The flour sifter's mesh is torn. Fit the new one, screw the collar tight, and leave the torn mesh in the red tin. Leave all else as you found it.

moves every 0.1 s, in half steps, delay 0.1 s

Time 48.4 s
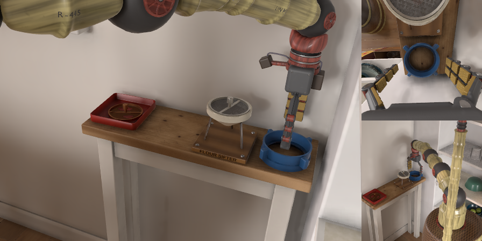C530 R569613441500600500537500593131e487522379

R494554497
R494546497
R491524495
hold
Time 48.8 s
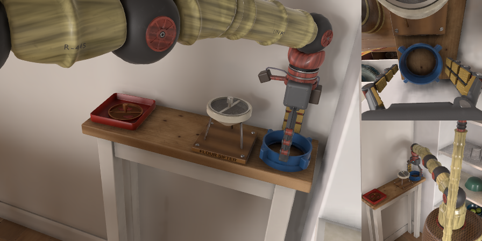C530 R570623442499600499536501593131e487534379

R491492493
R491494493502500500469
hold
hold
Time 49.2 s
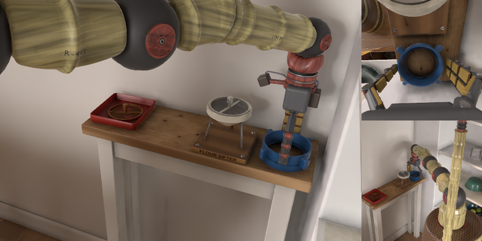C530 R570624442500600500536500593131e487536379

R489494493
hold
hold
hold
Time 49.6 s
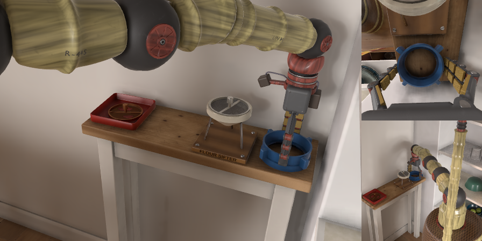C530 R570625442499600500536500593119e487535379

hold
hold
hold
hold
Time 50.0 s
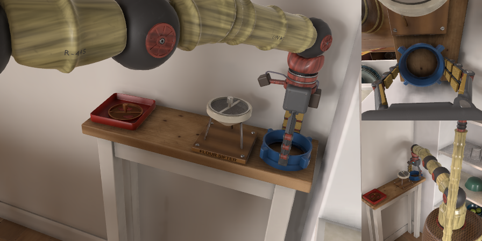C530 R570624442499600500536500593114e487535379

hold
R491470493
R491440493500498498500
R493400495500486498500
R489384495500470500500
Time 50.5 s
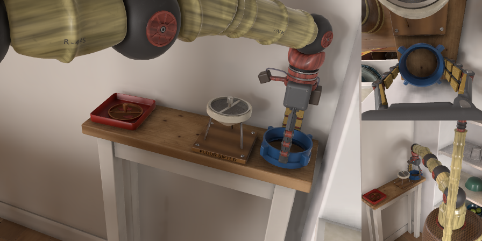C530 R570620442500600500536500593114e487528379

R486380497500448500500
R480390500500428500500
R472412505500410500500
R465434509500400500500
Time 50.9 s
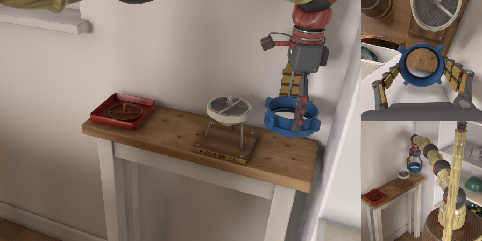C530 R568598442500600500503500600114e485510379

R459456512498396500500
R457468512498394500500
R457478512500394502500
R459482512500394502500
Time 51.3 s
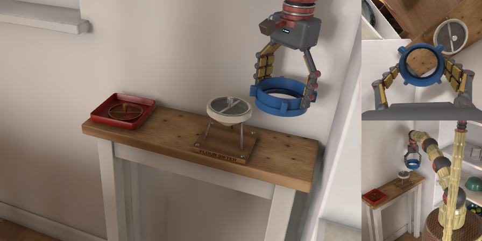C530 R561589444500600500436501577114e480498379

R457488512500394500500
R455492512500394500500
R453492515502394500500
R453494515500394500500
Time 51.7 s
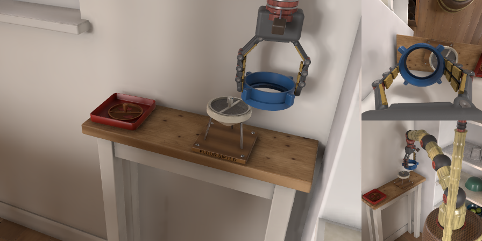C530 R553587447500600500401500512114e476491380

R455492516500394500500
R457496514500396500500
R457496514500396502500
R457496512500398500500
